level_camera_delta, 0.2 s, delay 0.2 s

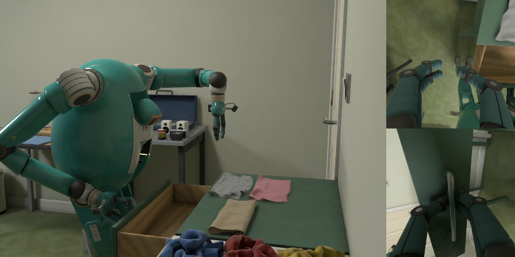R -208 565 1423, 90 34 -26, -33 94 9, 0, tips 0 -4 143, 12 2 145, -12 2 144. L 105 346 1781, 1 100 0, -27 0 -96, 32, tips 0 25 146, 12 -24 147, -12 -24 147. Base. Camera 1299, 0 17 98, 100 1 0

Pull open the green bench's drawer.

R482500506500500501500t500524484i500479488m500482490 L499500501500500500500t500500500i500500500m500500500 B500500500
